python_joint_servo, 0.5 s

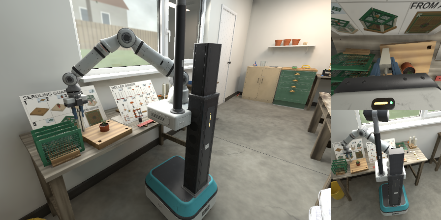R joints -65 49 81 0 50 53, 325 577 857, 0 0 -100, 20 -98 0, 26. Torso joints 483. Base. Camera -638 767 1209, 69 -64 -35, -68 -73 0
arm.servo_j([-1.139, 0.850, 1.416, 0.001, 0.871, 0.932])
arm.gripper.move(0.026)
torso.move(0.483)
base.move(0.000, 0.000, 0.000)

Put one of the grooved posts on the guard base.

arm.gripper.move(0.044)
